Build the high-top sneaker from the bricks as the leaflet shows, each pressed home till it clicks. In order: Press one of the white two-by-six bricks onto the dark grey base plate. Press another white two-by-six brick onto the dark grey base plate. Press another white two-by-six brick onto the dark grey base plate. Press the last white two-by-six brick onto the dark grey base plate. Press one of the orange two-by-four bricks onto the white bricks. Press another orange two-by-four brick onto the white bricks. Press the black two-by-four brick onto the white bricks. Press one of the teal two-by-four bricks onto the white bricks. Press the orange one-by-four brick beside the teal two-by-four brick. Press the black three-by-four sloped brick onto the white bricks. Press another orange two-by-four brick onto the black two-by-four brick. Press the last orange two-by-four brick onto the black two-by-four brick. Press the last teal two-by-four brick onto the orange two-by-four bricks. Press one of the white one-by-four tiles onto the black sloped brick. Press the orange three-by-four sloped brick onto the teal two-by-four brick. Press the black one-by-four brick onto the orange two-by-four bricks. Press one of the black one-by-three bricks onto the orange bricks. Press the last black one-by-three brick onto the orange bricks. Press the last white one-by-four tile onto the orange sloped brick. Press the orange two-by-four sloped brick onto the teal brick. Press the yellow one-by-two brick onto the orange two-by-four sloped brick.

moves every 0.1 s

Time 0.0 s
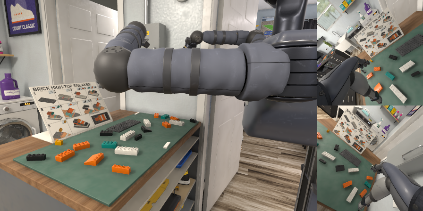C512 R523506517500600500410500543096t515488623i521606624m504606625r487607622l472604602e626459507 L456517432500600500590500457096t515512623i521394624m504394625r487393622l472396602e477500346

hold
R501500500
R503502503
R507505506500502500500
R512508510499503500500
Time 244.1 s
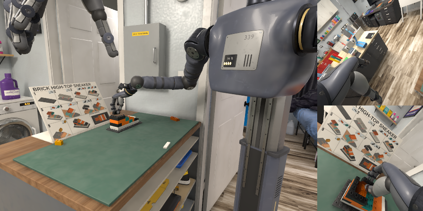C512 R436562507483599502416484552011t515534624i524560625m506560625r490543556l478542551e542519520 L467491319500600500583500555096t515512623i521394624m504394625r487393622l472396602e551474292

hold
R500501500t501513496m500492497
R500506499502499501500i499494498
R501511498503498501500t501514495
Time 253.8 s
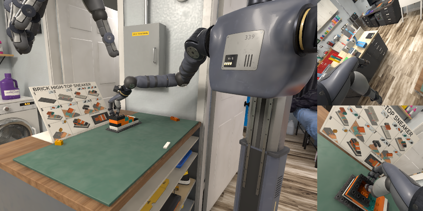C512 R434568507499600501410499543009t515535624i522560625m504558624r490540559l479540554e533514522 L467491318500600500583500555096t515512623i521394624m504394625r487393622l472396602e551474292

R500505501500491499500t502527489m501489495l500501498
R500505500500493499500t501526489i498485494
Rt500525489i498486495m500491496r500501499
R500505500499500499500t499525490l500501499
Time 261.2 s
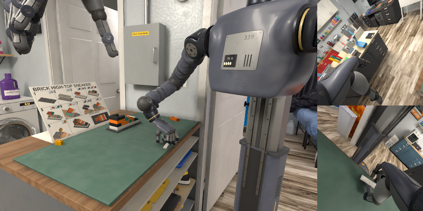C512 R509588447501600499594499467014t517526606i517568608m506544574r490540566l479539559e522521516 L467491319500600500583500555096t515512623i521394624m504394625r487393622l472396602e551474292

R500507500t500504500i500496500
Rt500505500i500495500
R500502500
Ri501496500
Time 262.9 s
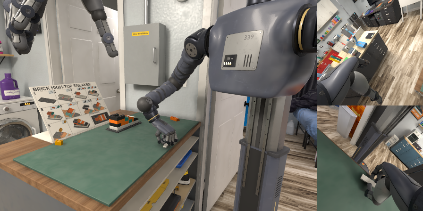C512 R509588447501600499594499467004t518533606i518560607m506544569r490540561l479540555e522520516 L467491319500600500583500555096t515512623i521394624m504394625r487393622l472396602e551474292

R495488506500504500500m500500497l500500498
R489487512500509500500m500500497r500501498e507487511
R480484524499517499500e517482515
R471482534498524499500i501496498m500501498r500501499l500501499e526481517
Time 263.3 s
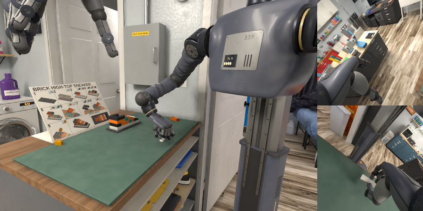C512 R503582453501600499588498453004t518533606i518560608m506544566r490541559l479540553e526514521 L467491318500600500583500555096t515512623i521394624m504394625r487393622l472396602e551474292

R464484542498530499500e531486513
R461487546498533499500r499501499e530495506
R460488547498534499500
R459489547499534499500
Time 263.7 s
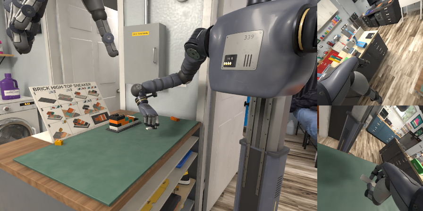C512 R487575472501600494557495418004t518533606i518560608m506545565r490542558l478541552e538511524 L467491319500600500583500555096t515512623i521394624m504394625r487393622l472396602e551474292

R459489547498534499500
R460489547498534500500
R460489547498534501500e504502499
R460489547498534501500
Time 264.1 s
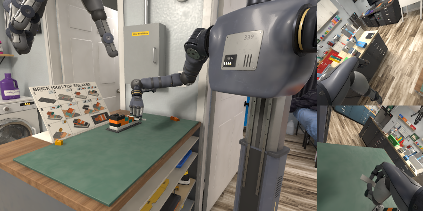C512 R470570492498600491510491401004t518533606i518560608m506545565r490542558l478541552e542512524 L467491319500600500583500555096t515512623i521394624m504394625r487393622l472396602e551474292

R461491546499534501500
R462493543499533501500
R467497537499528501500
R473500530499523501500e493501499
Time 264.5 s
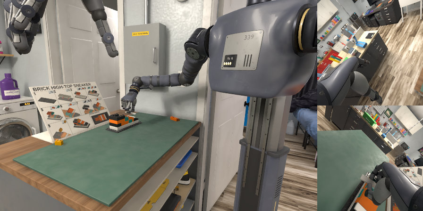C512 R454567511492599490464488408004t518533606i518560608m506545565r490542558l478541552e539514523 L467491319500600500583500555096t515512623i521394624m504394625r487393622l472396602e551474292

R481501521500517501500
R488501513500511501500
R494503506
R498505502
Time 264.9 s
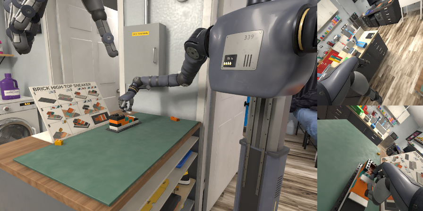C512 R448568518490599491448487416004t518533606i518560608m506545565r490542558l478541552e537514522 L467491319500600500583500555096t515512623i521394624m504394625r487393622l472396602e551474292

R500504500501500500500
hold
hold
hold
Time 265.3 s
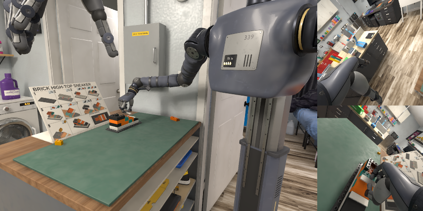C512 R448569518490599492448488416004t518533606i518560608m506545565r490542558l478541552e537515522 L467491319500600500583500555096t515512623i521394624m504394625r487393622l472396602e551474292

R499504499498499499500
R497509498495498498500
R497509498
R499507499
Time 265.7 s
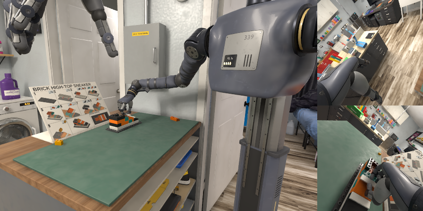C512 R447572517491599487449485415004t518533606i518560608m506545565r490542558l478541552e534516521 L467491319500600500583500555096t515512623i521394624m504394625r487393622l472396602e551474292

R500504500
R499502500
R498501499
R497501499500500499500
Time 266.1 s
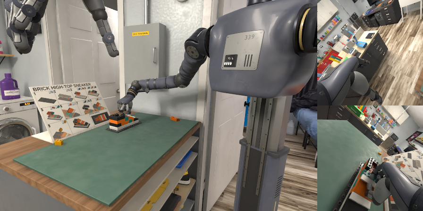C512 R447572517492599487449485415004t518533606i518560608m506545565r490542558l478541552e533516521 L467491319500600500583500555096t515512623i521394624m504394625r487393622l472396602e551474292

R497501499502500496500
R498501499505500493500
R499502499506500493500
R500502499504500494500t499502499
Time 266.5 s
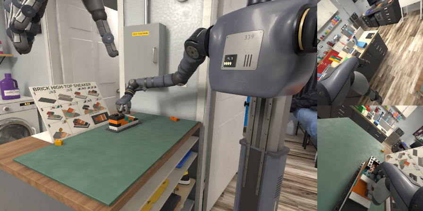C512 R446573517501600494448495415004t518533606i519559607m506545565r490542558l478541552e530513522 L467491319500600500583500555096t515512623i521394624m504394625r487393622l472396602e551474292

R500502500502500497500t500501500i500499500
R500501500501500499500t500499500i500501500
Rt500498500i500502500
R500500500t500496501i499504500
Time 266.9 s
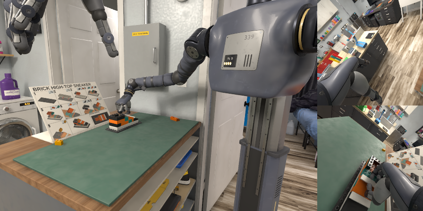C512 R446573517502600495448497415006t518531606i519561607m506545565r490542558l478541552e529512523 L467491319500600500583500555096t515512623i521394624m504394625r487393622l472396602e551474292

R500496500t500497500
R500491500i500503500
R500489500i500502500m500499504r500499503l500500502
R501491500m500500506r500499504l500500503
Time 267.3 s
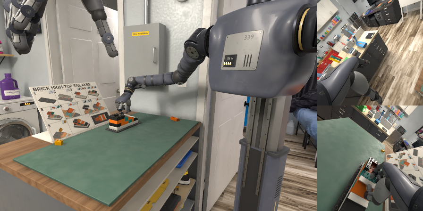C512 R446569517502600495448497415010t518529606i518564607m506544567r490541559l478541553e530511523 L467491319500600500583500555096t515512623i521394624m504394625r487393622l472396602e551474292

R501495500m500500506l501498505
Rm500500505l501498504
Rm500499504r500500502
Rr500500502l500500502
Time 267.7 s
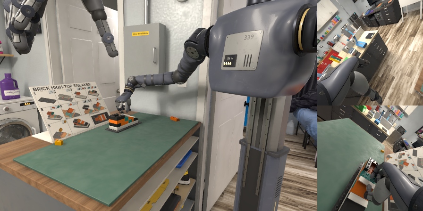C512 R447569517502600495448497415010t518529606i518565607m506544573r490541563l479539558e530511523 L467491319500600500583500555096t515512623i521394624m504394625r487393622l472396602e551474292

Rt500504500i500496500r500500504l500500502
R501501500501500501500t500505500i500495500
R501501501503500501500
R502501501503500501500i501495500
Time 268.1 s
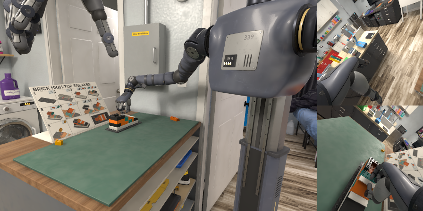C512 R447569518501600498448499414004t518533606i518561608m506543574r490541566l478539560e531511524 L467491319500600500583500555096t515512623i521394624m504394625r487393622l472396602e551474292

R501501501503500502500i501495500
R501501501t500501500i501495500
R501501501t500502500i500495500
R501501501t500503500i500495500
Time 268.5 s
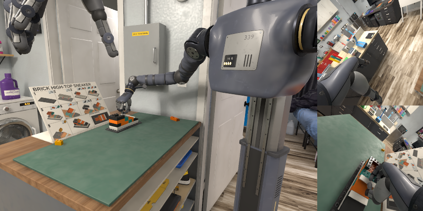C512 R447569518500600500448500414000t518535606i519555608m506543574r490541566l478539560e532511524 L467491319500600500583500555096t515512623i521394624m504394625r487393622l472396602e551474292

Rt500503500i500495500
R501502500t500503500e500498501
R500505500t500503500e500498501
R500510500t500504500
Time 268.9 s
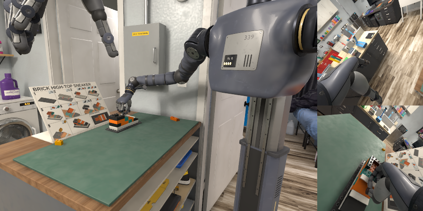C512 R447571518500600500448500414000t518538607i519551608m506543574r490541566l478539560e532511524 L467491319500600500583500555096t515512623i521394624m504394625r487393622l472396602e551474292

R500513499t500505500
R501515500
R501515501t501508495i501493496m500500499r500500499l501500499
R501516501t502516489i503485490m500500497r500500497l501500497
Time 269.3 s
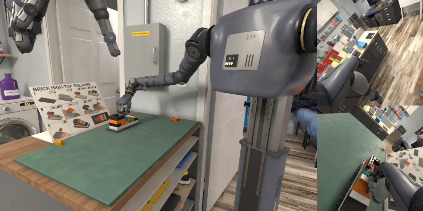C512 R447572518498600499448498415000t518540605i521550606m506543573r490541566l479539559e531512523 L468491318500600500583500555096t515512623i521394624m504394625r487393622l472396602e551474292

Rt504522483i504480484
Rt504522486i503481486m500500497r500500497
R502512502t504522487i503481487m500500497l500500498
R501505502t503517491i502486491m500500499l500500499
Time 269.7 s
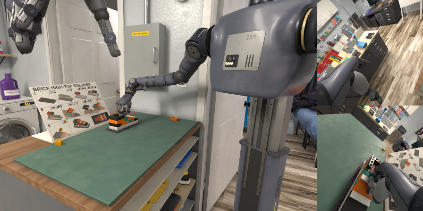C512 R447572518499600499448499414000t517540605i520550606m506543569r490540562l479539556e531512523 L468491318500600500583500555096t515512623i521394624m504394625r487393622l472396602e551474292

R500498502t501505498i500499499m500500502r500500502l500500502
R500492502t501487501i498516501m500501504l500500504
R501487500t499479501i497522501m500500504l500500503
R502481499t498475505i496527504r500500502
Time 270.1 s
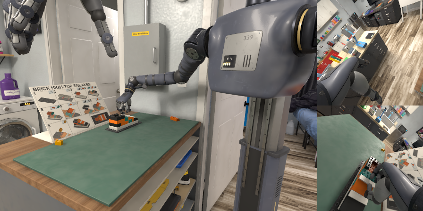C512 R447569518500600500448500414013t517527606i518567607m506544573r490540565l478539559e532511524 L467491319500600500583500555096t515512623i521394624m504394625r487393622l472396602e551474292

R501478499t498483504
R499481500t499491502m500500501
R499488501
R500494500
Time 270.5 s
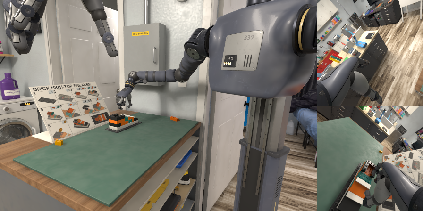C512 R447561518500600500448500414032t515514609i516580610m506543574r490540566l478539559e533509525 L467491319500600500583500555096t515512623i521394624m504394625r487393622l472396602e551474292

hold
R501500500
hold
hold
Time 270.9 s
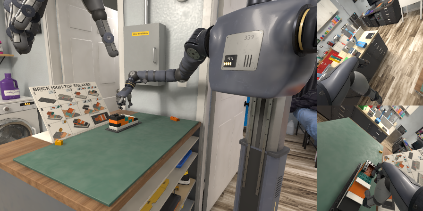C512 R447561518500600500448500414033t515514609i516580610m506543574r490540566l478539559e533508525 L467491319500600500583500555096t515512623i521394624m504394625r487393622l472396602e551474292

Rt501498504i500503505m500500504
Rt501492511i502512512m499503521
Rt501483514i503520514m498525542
Rt498478510i505521508m499549544
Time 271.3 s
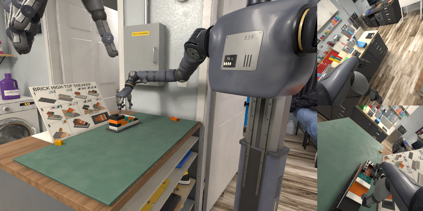C512 R447561518500600500448500414059t517502622i517597624m505554607r490540566l478539559e533508525 L467491319500600500583500555096t515512623i521394624m504394625r487393622l472396602e551474292

Rt500483504i506510503m501558529
Rt500490500i505504500m502537509
Rt500496499i503502500m501520501
hold
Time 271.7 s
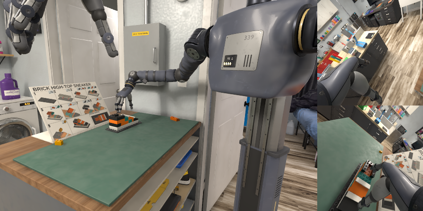C512 R447561518500600500448500414096t516488623i523606624m506603625r490540566l478539559e533508525 L467491319500600500583500555096t515512623i521394624m504394625r487393622l472396602e551474292

Ri501501500
hold
hold
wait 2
R507498503500505500500t500508502i500497501m500497500
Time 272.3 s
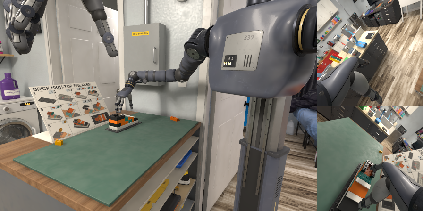C512 R447561518500600500448500415096t515488623i524606624m506606626r490540566l478539559e533508525 L467491319500600500583500555096t515512623i521394624m504394625r487393622l472396602e551474292

R517497508500512500500t500511502i500488501m500489500e525511496
R530499514500521500500m500489500e542523489
R541502518500528500500t500506500i500489500m500489500e555526483
R549506521500533500500t500504500i500497500m500496500e560530474
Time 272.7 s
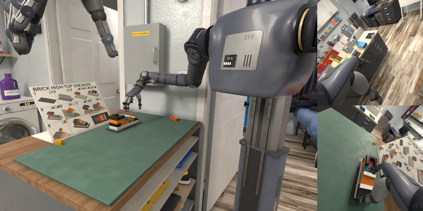C512 R462562525500600500422500438079t515499625i524592626m506593626r490540566l478539559e550516521 L467491319500600500583500555096t515512623i521394624m504394625r487393622l472396602e551474292

R552508523500535500500t500504500i500497500m500496500e560526467
R552509523500536500500e557517466
R552509524500537499500t500514500i500493500m500493499r500500498l501500499e553509467
R552509524500537499500t500504500i500499500m500498500r500500501l501500500e548507465
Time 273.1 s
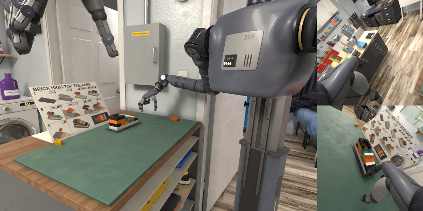C512 R485565535500600500401500489065t515508625i524588626m506588625r490540565l479539559e575525506 L467491319500600500583500555096t515512623i521394624m504394625r487393622l472396602e551474292

R552510524500536500500t500513500i500494500m500493499r500500498l501500498e541506462
R552512524500536500500t499494500i500503500m501502500r500500501l500500501e534507461
R552513523500536499500e528506463
R549513522500535499500e527496472
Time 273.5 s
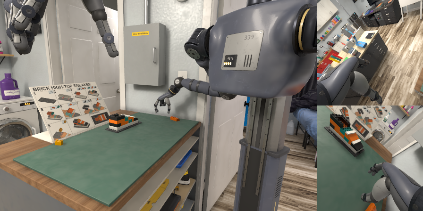C512 R508570545500600499410500543069t515505625i524589626m507589625r490540566l479539560e591527489 L467491319500600500583500555096t515512623i521394624m504394625r487393622l472396602e551474292

R546513521500533499500m500502500e527485482
R540512518500527499500e523482490
R532510515500522500500e517485494
R522507511500516500500e510490496
